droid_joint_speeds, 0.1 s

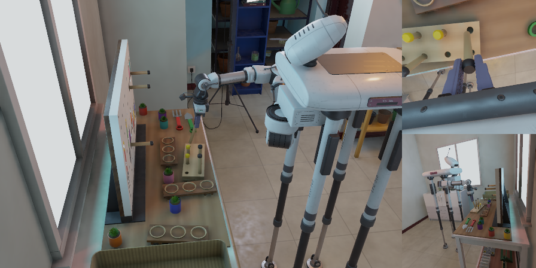R joints 108 106 -84 118 -74 80 9, 554 -308 174, 13 0 -99, 2 -100 1, 19. Torso joints 616. Base. Camera 679 1201 1116, -8 -83 -55, -100 9 0

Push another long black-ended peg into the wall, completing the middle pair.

[0.24, -0.24, 0.16, 0.22, -0.26, -0.50, 0.04, 1.00, 0.000, 0.000, 0.000, 0.00]
